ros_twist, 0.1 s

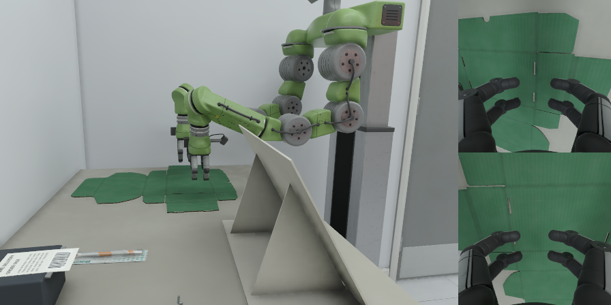R 562 -69 72, 0 -1 -100, -1 100 -1, 40, tips 18 -28 131, 18 28 130, -18 28 130, -18 -28 130. L 524 140 74, -1 -28 -96, 0 96 -28, 44, tips 18 30 131, 18 -30 131, -18 -30 131, -18 30 131. Base. Camera 605 1213 364, -16 -97 -20, -99 16 1

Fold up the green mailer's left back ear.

right_twist: {linear: {x: 0.006, y: 0.002, z: -0.049}, angular: {x: 0.00, y: 0.00, z: 0.00}}
right_gripper: {position: 0.040}
right_thumb: {thumb_x: 0.000, thumb_y: 0.000, thumb_z: 0.000}
right_index: {index_x: 0.000, index_y: 0.000, index_z: 0.000}
right_middle: {middle_x: 0.000, middle_y: 0.000, middle_z: 0.000}
right_ring: {ring_x: 0.000, ring_y: 0.000, ring_z: 0.000}
left_twist: {linear: {x: 0.239, y: 0.081, z: -0.044}, angular: {x: 0.00, y: 0.00, z: 0.00}}
left_gripper: {position: 0.044}
left_thumb: {thumb_x: 0.000, thumb_y: 0.000, thumb_z: 0.000}
left_index: {index_x: 0.000, index_y: 0.000, index_z: 0.000}
left_middle: {middle_x: 0.000, middle_y: 0.000, middle_z: 0.000}
left_ring: {ring_x: 0.000, ring_y: 0.000, ring_z: 0.000}
cmd_vel: {linear: {x: 0.000, y: 0.000}, angular: {z: 0.00}}
